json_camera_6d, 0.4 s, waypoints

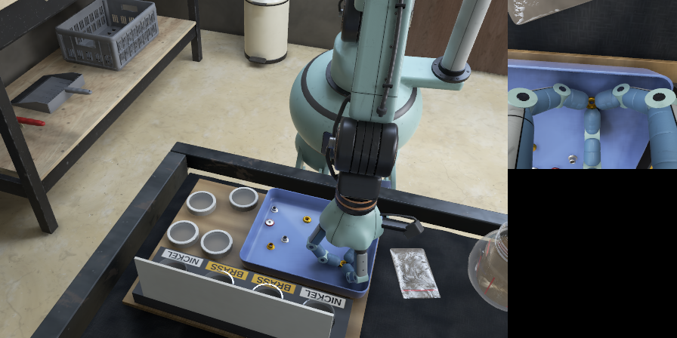R 147 161 813, 0 75 66, -70 47 -54, 10, tips 0 -14 132, 11 6 132, -11 6 132. Base. Camera 668, 0 -75 -66
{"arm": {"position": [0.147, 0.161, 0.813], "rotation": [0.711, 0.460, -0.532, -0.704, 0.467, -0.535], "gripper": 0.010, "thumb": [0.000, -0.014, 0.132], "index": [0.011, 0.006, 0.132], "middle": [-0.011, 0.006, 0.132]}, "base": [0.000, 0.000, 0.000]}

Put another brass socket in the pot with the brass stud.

{"arm": {"position": [0.134, 0.143, 0.787], "rotation": [0.754, 0.429, -0.497, -0.656, 0.496, -0.568], "gripper": 0.000, "thumb": [0.000, -0.010, 0.130], "index": [0.006, 0.003, 0.129], "middle": [-0.006, 0.004, 0.128]}, "base": [0.000, 0.000, 0.000]}
